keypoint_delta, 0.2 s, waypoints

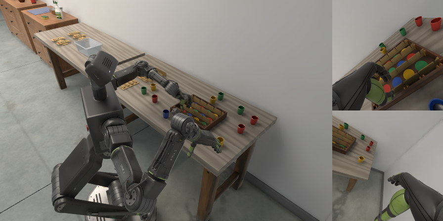R 146 720 649, 0 100 0, 93 0 38, 96, tips 15 -12 123, 21 106 124, 4 106 125, -13 107 122, -28 104 102. L 125 916 1201, 4 100 2, -75 5 -66, 32, tips 15 -22 124, 24 -69 125, 7 -69 125, -10 -40 66, -21 -39 59. Base. Camera 1012, 0 62 79, 100 0 0

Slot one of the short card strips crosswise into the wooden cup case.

R500500500 L500459499504500504497500498t500498500i500500500m500500500r500500500l500500501 B500500500
